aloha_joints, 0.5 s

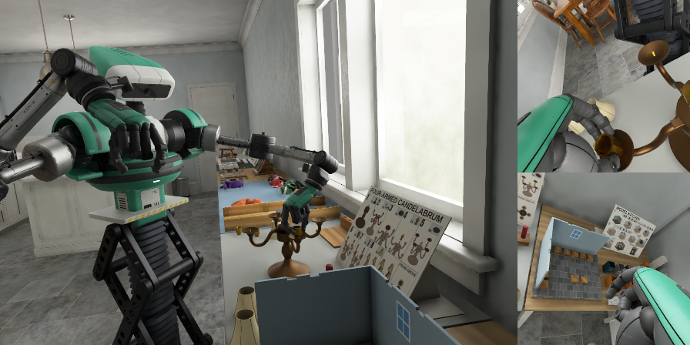R joints 47 70 -10 115 77 -95 20, 436 -335 463, -1 0 -100, 98 18 -1, 40, tips 15 9 117, 15 85 118, 6 43 74, -10 40 66, -22 39 59. L joints 75 31 -80 58 113 -92 -103, 503 152 197, 1 0 -100, 62 78 0, 22, tips 16 -28 124, 24 -65 125, 6 -65 125, -10 -43 56, -22 -42 51. Torso joints 361. Base. Camera 957 -727 538, -54 83 -16, 84 54 -8
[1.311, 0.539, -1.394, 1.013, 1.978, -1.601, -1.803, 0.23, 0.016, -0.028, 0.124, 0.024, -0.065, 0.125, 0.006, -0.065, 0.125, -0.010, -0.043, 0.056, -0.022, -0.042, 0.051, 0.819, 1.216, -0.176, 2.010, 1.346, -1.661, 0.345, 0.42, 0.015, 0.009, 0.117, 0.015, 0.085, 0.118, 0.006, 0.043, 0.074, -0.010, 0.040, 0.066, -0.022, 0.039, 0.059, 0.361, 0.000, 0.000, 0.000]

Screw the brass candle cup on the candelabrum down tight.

[1.350, 0.415, -1.436, 0.853, 1.940, -1.764, -2.063, 0.28, 0.016, -0.025, 0.124, 0.024, -0.068, 0.126, 0.006, -0.068, 0.126, -0.011, -0.044, 0.055, -0.021, -0.041, 0.051, 0.817, 1.216, -0.175, 2.010, 1.347, -1.660, 0.345, 0.42, 0.015, 0.009, 0.117, 0.015, 0.084, 0.118, 0.006, 0.044, 0.073, -0.010, 0.040, 0.066, -0.021, 0.039, 0.059, 0.361, 0.000, 0.000, 0.000]
